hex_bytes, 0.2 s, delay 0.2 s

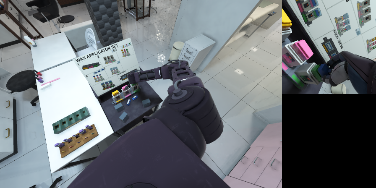R -63 631 475, 29 94 19, -57 0 82, 18, tips 14 21 105, 20 53 106, 4 52 105, -9 36 47, -19 35 42. Base. Head -44 61. Camera 784, 0 87 48, 100 0 0

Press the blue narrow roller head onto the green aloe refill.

81F7FD85D800800800F568138337E57FE7EF7F28027E77F3800800800800800800800800800800800
